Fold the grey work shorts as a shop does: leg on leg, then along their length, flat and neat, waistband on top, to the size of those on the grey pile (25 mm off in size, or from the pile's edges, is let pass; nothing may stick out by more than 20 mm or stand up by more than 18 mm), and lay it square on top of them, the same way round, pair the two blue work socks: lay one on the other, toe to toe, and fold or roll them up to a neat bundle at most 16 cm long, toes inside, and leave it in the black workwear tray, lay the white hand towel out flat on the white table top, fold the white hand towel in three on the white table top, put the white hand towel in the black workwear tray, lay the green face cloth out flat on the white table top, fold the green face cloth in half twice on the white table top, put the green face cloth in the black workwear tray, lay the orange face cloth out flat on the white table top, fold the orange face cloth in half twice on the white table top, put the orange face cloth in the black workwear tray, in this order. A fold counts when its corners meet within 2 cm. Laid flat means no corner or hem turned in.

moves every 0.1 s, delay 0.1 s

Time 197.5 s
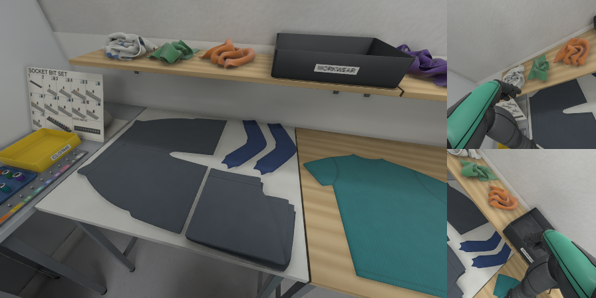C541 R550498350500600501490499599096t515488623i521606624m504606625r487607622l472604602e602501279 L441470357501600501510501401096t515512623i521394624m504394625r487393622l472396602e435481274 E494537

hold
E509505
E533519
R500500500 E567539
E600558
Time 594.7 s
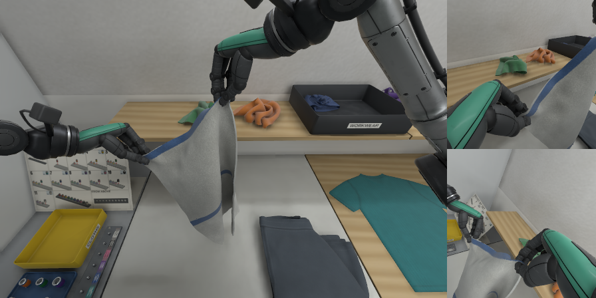C539 R498536334474596509443477579000t516544622i519558625m504556625r488551622l472553609e588550298 L450572335560580501482515403000t516462625i522449626m505450626r488453622l472451609e369535241 E500540

R511504497504510498500 L498478496506496513500
R511503497504510497500 L499477496507496513500
R512503497504511497500 L501476496507496513500
R511503497504510498500 L504476496506496513500
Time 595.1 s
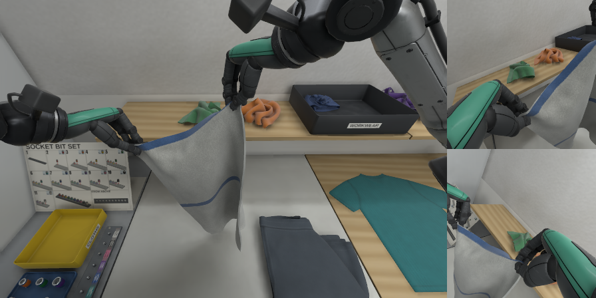C539 R503538333480596519456474586000t516544622i519558625m504556625r488551622l472553609e592549296 L448562333543589512484521404000t516462625i522448626m505450626r488453622l472451609e369532238 E500540

R511504497503510498500 L505475496506496512500
R512504498503511498500 L505475497507496512500
R511503498504511498500 L507475497507497513500
R511503497504510497500 L510474497506497513500
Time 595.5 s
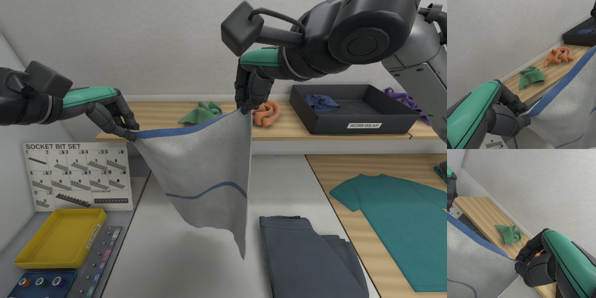C539 R508539333486595527470470590000t515544622i519558625m504556625r488551622l472553609e594548295 L450552332525594524486528405000t516462625i522448626m505451626r488453622l472451609e369535244 E500540

R511504497504510497500 L511474497506496513500
R511504498504510498500 L510476497506496512500
R507502499502506499500 L507485498504498508500
hold
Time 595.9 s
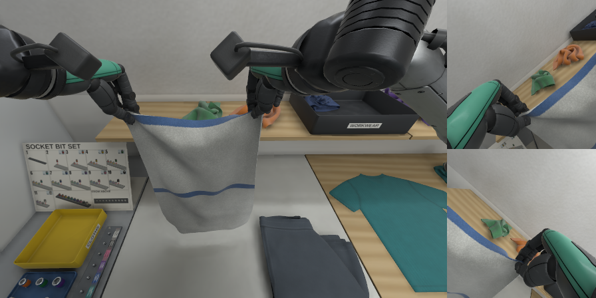C539 R513541332493594534482465592000t515544622i519558625m504556625r488551622l472553609e595547294 L453541331507594533486534407000t517462625i522448626m505451626r488453622l472451609e374541261 E500540

hold
hold
hold
hold
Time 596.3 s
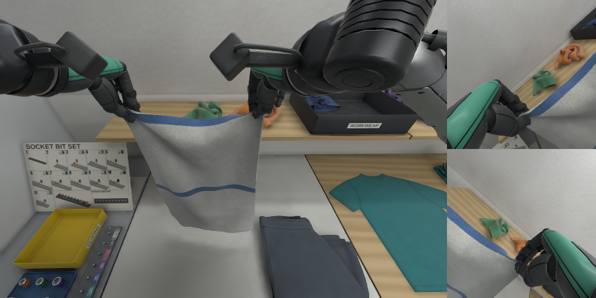C539 R513541332493594534482466592000t515544622i519558625m504556625r488551622l472553609e595547294 L453541331505594534485534407000t517462625i522448626m505451626r488453622l472451609e375541264 E500540

hold
hold
hold
hold
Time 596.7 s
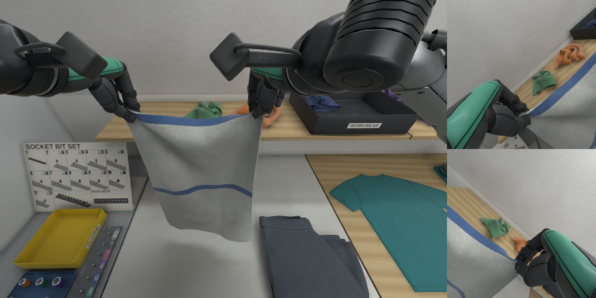C539 R513541332493594534482466592000t515544622i519558625m504556625r488551622l472553609e595547294 L453541331505594533485534407000t517462625i522448626m505451626r488453622l472451609e375541264 E500540

hold
hold
hold
hold
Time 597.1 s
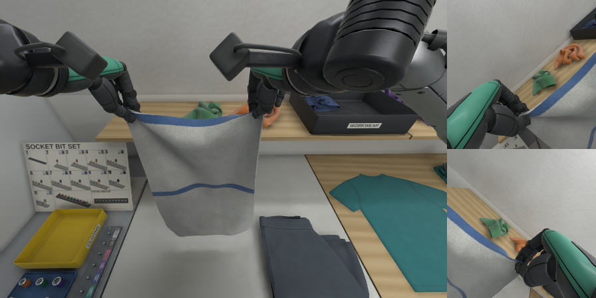C539 R513541332493594534482466592000t515544622i519558625m504556625r488551622l472553609e595547294 L453541331506594533485534407000t517462625i522448626m505451626r488453622l472451609e375541264 E500540

hold
hold
hold
hold
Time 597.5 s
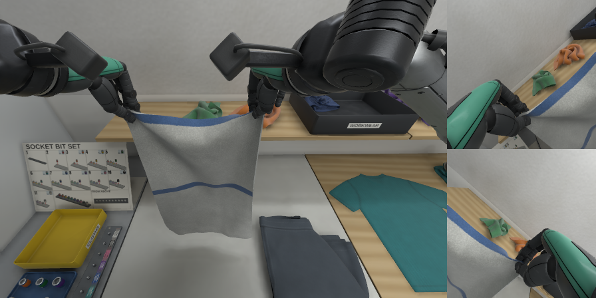C539 R513541332493594534482466592000t515544622i519558625m504556625r488551622l472553609e595547294 L453541331506594533485534407000t517462625i522448626m505451626r488453622l472451609e375541264 E500540

hold
hold
hold
hold
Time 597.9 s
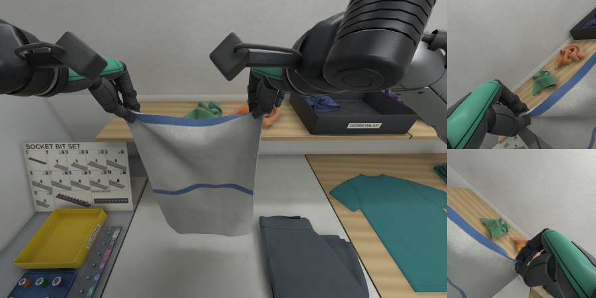C539 R513541332493594534482466592000t515544622i519558625m504556625r488551622l472553609e595547294 L453541331506594533485534407000t517462625i522448626m505451626r488453622l472451609e375541264 E500540

hold
hold
hold
hold
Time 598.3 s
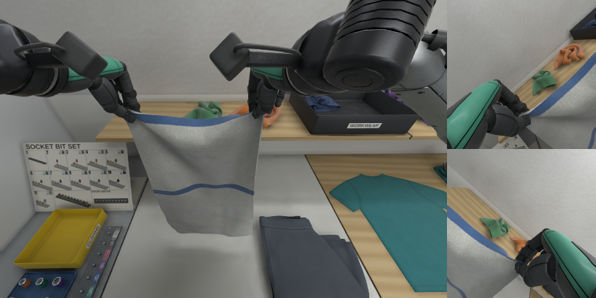C539 R513541332493594534482466592000t515544622i519558625m504556625r488551622l472553609e595547294 L453541331506594533485534407000t517462625i522448626m505451626r488453622l472451609e375541264 E500540

hold
hold
hold
hold
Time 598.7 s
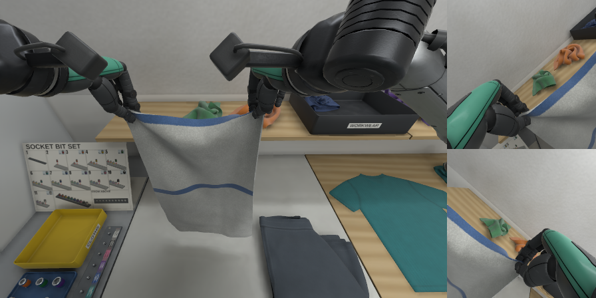C539 R513541332493594534482466592000t515544622i519558625m504556625r488551622l472553609e595547294 L453541331506594533485534407000t517462625i522448626m505451626r488453622l472451609e375541264 E500540

hold
hold
hold
hold
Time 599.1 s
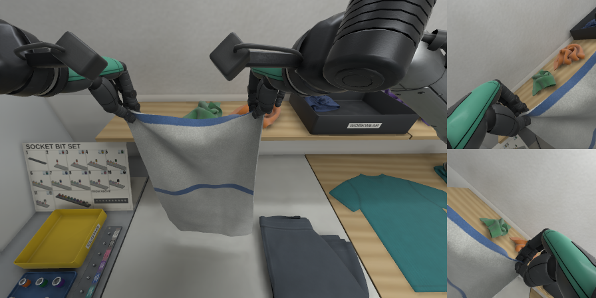C539 R513541332493594534482466592000t515544622i519558625m504556625r488551622l472553609e595547294 L453541331506594533485534407000t517462625i522448626m505451626r488453622l472451609e375541264 E500540

hold
hold
hold
hold
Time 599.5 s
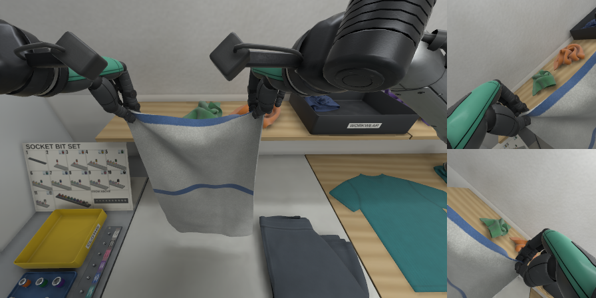C539 R513541332493594534482466592000t515544622i519558625m504556625r488551622l472553609e595547294 L453541331506594533485534407000t517462625i522448626m505451626r488453622l472451609e375541264 E500540

hold
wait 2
R490500500 L490499500
R480500500e481494513 L479499500
R475499500499500500500e479491514 L473500499499499500500
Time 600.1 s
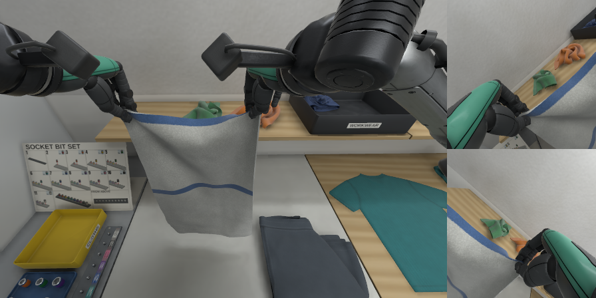C539 R510541332493594533482466592000t515544622i519558625m504556625r488551622l472553609e593547295 L450541331505594533485534407000t517462625i522448626m505451626r488453622l472451609e373541261 E500540

R475499500e481486512 L473500499
R476499500499500500500e481484511 L475499500499500500500
R477500500e481486510 L476501500
R478499500499500500500e481485509 L476499500499500500500e498482465
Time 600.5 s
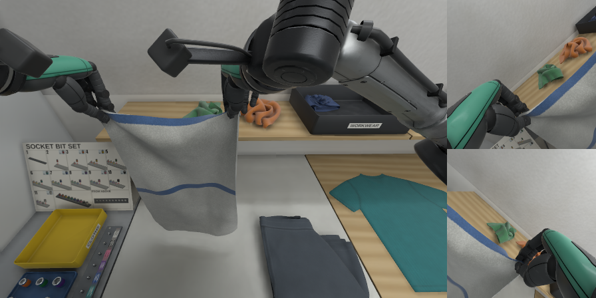C539 R500541332494595532482468593000t515544622i519558625m504556625r488551622l472553609e586541301 L440541331505595532485533407000t517462625i522448626m505451626r488453622l472451609e370534246 E500540

R478499500e483482508 L476499500e500484468
R477501500499500500500e481488508 L475501500499500500500e502487471
R477498501 L476499500
R486500500 L485500500
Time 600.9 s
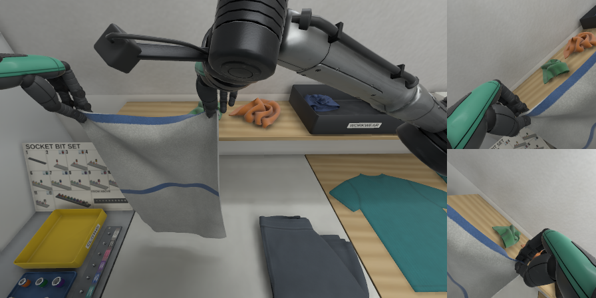C539 R489541332494595531482469593000t515544622i519558625m504556625r488551622l472553609e577535304 L429541331505595531485532406000t517462625i522448626m505451626r488453622l472451609e369527231 E500540

R496500500500500500500
hold
hold
R501499500
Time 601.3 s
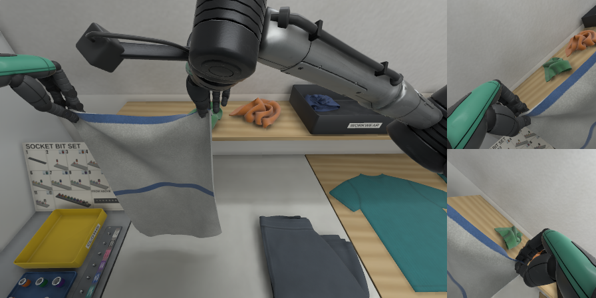C539 R487541332494595530482469593000t515544622i519558625m504556625r488551622l472553609e574534305 L426541331505595531485532406000t517462625i522448626m505451626r488453622l472451609e370525227 E500540

hold
L499500499
hold
hold
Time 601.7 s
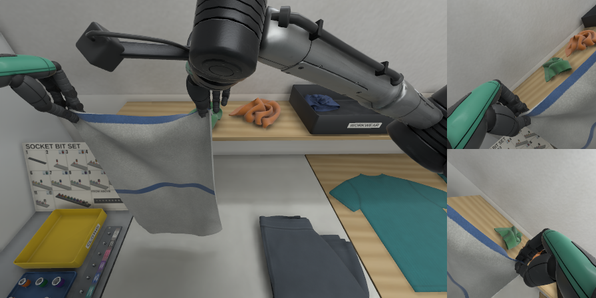C539 R487541332494595530482469593000t515544622i519558625m504556625r488551622l472553609e574534306 L426541331505595531485532406000t517462625i522448626m505451626r488453622l472451609e370525227 E500540

L501500500
hold
hold
B499500500
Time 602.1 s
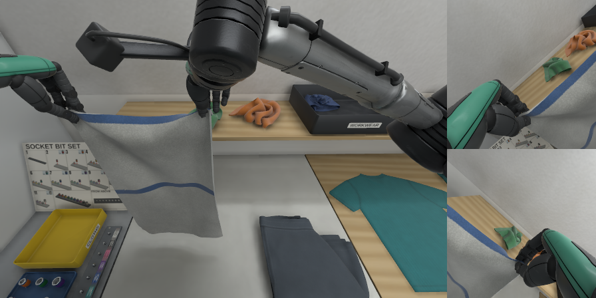C539 R487541332494595530482469593000t515544622i519558625m504556625r488551622l472553609e574534305 L426541331505595531485532406000t517462625i522448626m505451626r488453622l472451609e370525227 E500540

B494497500
B486493501
B476489501
L504496493500500501500 B467485501
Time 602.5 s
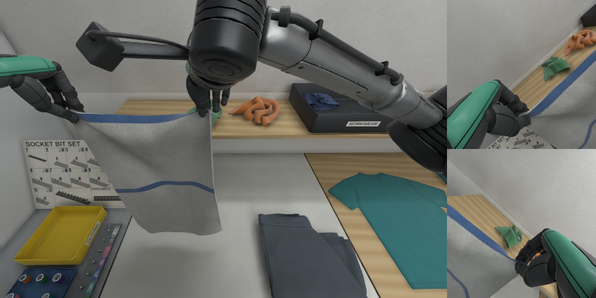C540 R487541332494595530482470594000t515544622i519558625m504556625r488551622l472553609e574534305 L426542331505595531486531406000t517462625i522448626m505451626r488453622l472451609e370525227 E500540

B460481502
B454479502
B450477502
B448476502
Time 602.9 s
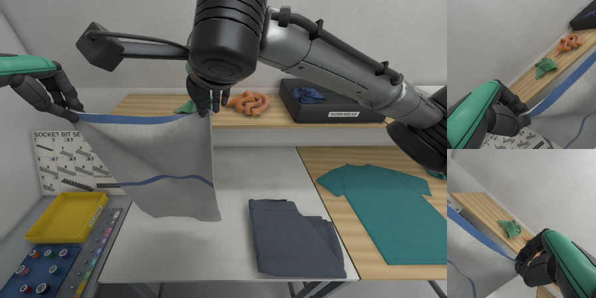C539 R487541332494595530482469593000t515544622i519558625m504556625r488551622l472553609e572534308 L426541331505595531485531406000t517462625i522448626m505451626r488453622l472451609e369525231 E500540

B448476502
B449477502
L500500500 B452478502
B457480502
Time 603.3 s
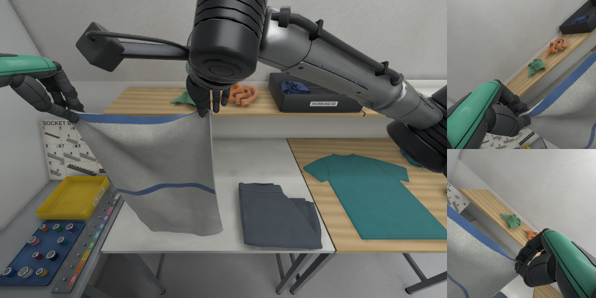C539 R487541332494595531482469593000t515544622i519558625m504556625r488551622l472553609e572534308 L426541331505595531485531406000t517462625i522448626m505451626r488453622l472451609e369525231 E500540

B464483502
B473487501
B482492501
B491496500
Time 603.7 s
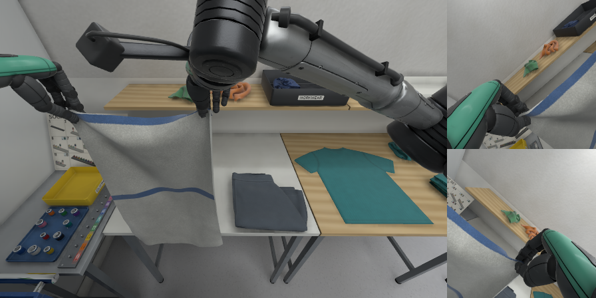C539 R487540332494595531482468593000t515544622i519558625m504556625r488551622l472553609e573534308 L426540331504595531485531406000t516462625i522448626m505451626r488453622l472451609e369525230 E500540

hold
hold
hold
hold
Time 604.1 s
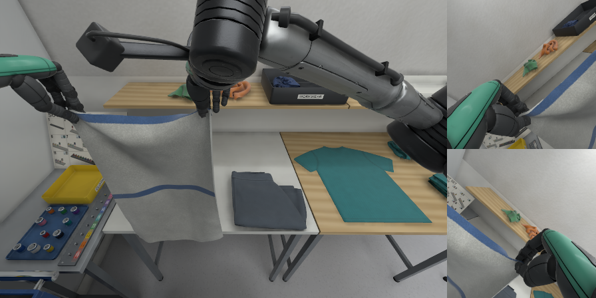C540 R487541332494595530482469593000t515544622i519558625m504556625r488551622l472553609e574534305 L426541331505595531485531406000t516462625i522448626m505451626r488453622l472451609e370525227 E500540

hold
E501501
E509511
E523529
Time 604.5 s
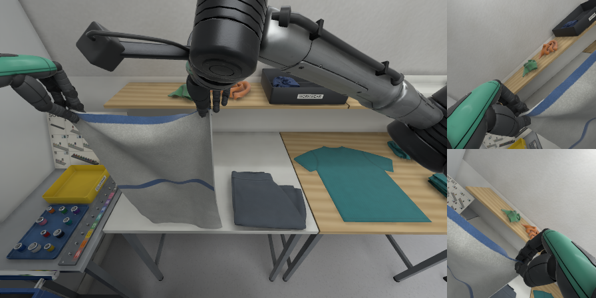C540 R487540332494595531482469593000t515544622i519558625m504556625r488551622l472553609e574534306 L427541331505595531485531406000t516462625i522448626m505451626r488453622l472451609e370525229 E500540

E534542
E531538
hold
hold
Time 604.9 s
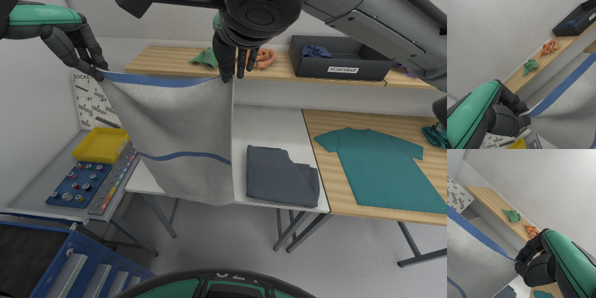C548 R500538334498595531494469595000t515544622i519558625m504556625r488551622l472553609e582532297 L439538341509595530473531409000t516462625i522448626m505451626r488453622l472451609e370522245 E507549

hold
hold
hold
hold
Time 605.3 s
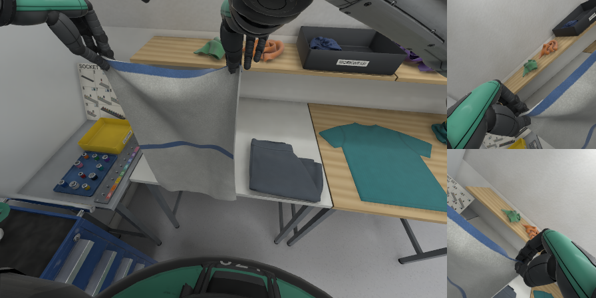C549 R502538335498595531496469595000t515544622i519558625m504556625r488551622l472553609e583531296 L441538342509595530472531409000t516462625i522448626m505451626r488453622l472451609e371522248 E508550

hold
hold
hold
hold
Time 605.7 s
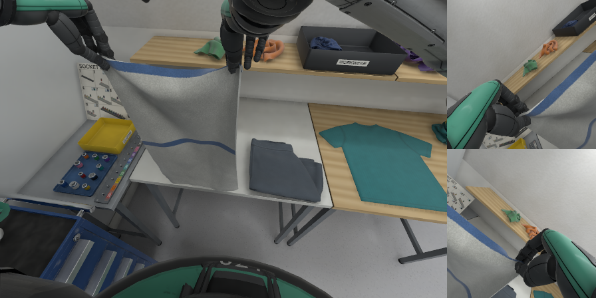C549 R502538335498595531496469595000t515544622i519558625m504556625r488551622l472553609e583531296 L441538342509595530472531409000t516462625i522448626m505451626r488453622l472451609e371522248 E508550

hold
hold
hold
hold
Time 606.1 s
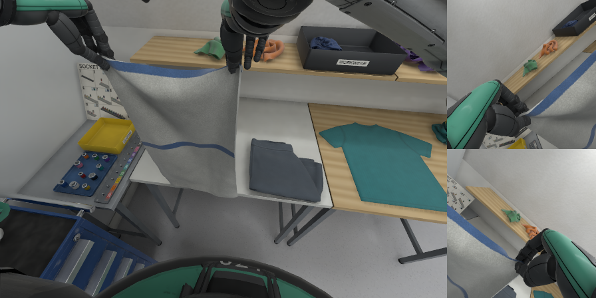C549 R502538335498595531496469595000t515544622i519558625m504556625r488551622l472553609e583531296 L441538342509595530472531409000t516462625i522448626m505451626r488453622l472451609e371522248 E508550

hold
hold
hold
hold
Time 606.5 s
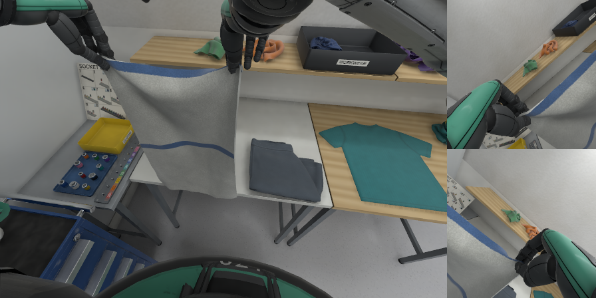C549 R502538335498595531496469595000t515544622i519558625m504556625r488551622l472553609e583531296 L441538342509595530472531409000t516462625i522448626m505451626r488453622l472451609e371522248 E508550

hold
hold
hold
hold
